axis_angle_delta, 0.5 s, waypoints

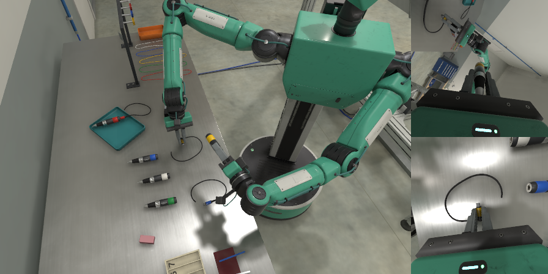R 394 -510 29, 27 19 -94, 60 -80 1, 11. L 525 -315 232, -68 -73 -1, 30 -29 91, 25. Camera 999 -200 936, -57 -19 -80, -31 95 0

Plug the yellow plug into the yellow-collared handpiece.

right position: -0.1 1.7 17.5; rotation: -0.04 -0.02 1.00 5.5; gripper: 0.0
left position: -0.1 0.1 0.1; rotation: -0.99 0.10 0.01 0.1; gripper: 0.0
